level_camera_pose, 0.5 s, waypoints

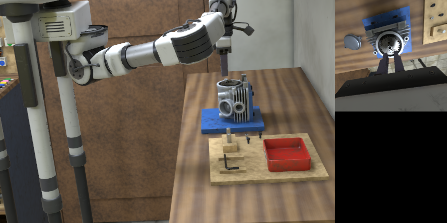R 147 480 1756, 0 100 0, -7 0 -100, 16. Base. Camera 657, -3 32 95, 100 8 0
R537620689500600500493500400016 B500500500

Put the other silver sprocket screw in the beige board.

R536625689
